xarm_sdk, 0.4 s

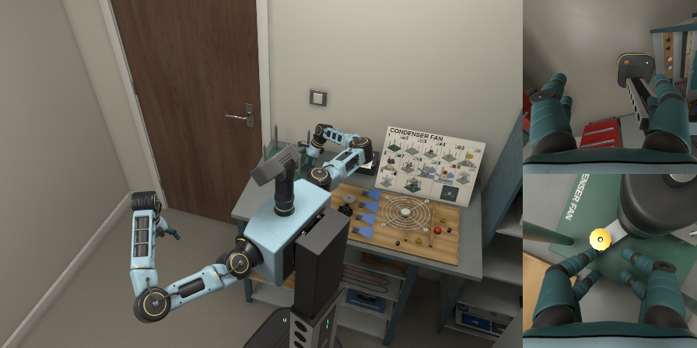R 365 -573 37, 28 30 -91, 72 -69 -1, 29, tips 19 -22 131, 19 23 131, -19 22 131, -19 -22 131. L 339 321 314, 0 0 -100, 0 -100 0, 112, tips 19 66 131, 19 -66 131, -19 -66 131, -19 66 131. Base. Camera -515 736 1457, 49 -54 -69, -77 -64 -4
right.set_servo_cartesian([365.1, -572.9, 37.0, -179.6, -24.4, 46.1])
right.set_gripper_position(218)
right.move_thumb(18.6, -22.2, 130.6)
right.move_index(18.6, 22.6, 130.9)
right.move_middle(-18.6, 22.3, 131.0)
right.move_ring(-18.6, -22.4, 131.3)
left.set_servo_cartesian([338.7, 320.7, 313.8, -179.9, 0.1, 0.0])
left.set_gripper_position(850)
left.move_thumb(18.6, 66.1, 131.1)
left.move_index(18.6, -66.1, 131.0)
left.move_middle(-18.6, -66.1, 131.0)
left.move_ring(-18.6, 66.1, 131.0)
base.move(0.0, 0.0, 0.0)

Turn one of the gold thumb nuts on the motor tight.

right.set_servo_cartesian([371.1, -554.1, 37.4, -179.8, -24.2, 46.0])
right.set_gripper_position(222)
right.move_thumb(18.6, -22.1, 131.1)
right.move_index(18.6, 22.7, 130.8)
right.move_middle(-18.6, 22.1, 130.7)
right.move_ring(-18.6, -22.1, 130.9)
left.set_servo_cartesian([338.4, 320.8, 313.9, -179.9, 0.1, 0.0])
base.move(-0.2, -0.1, 0.0)
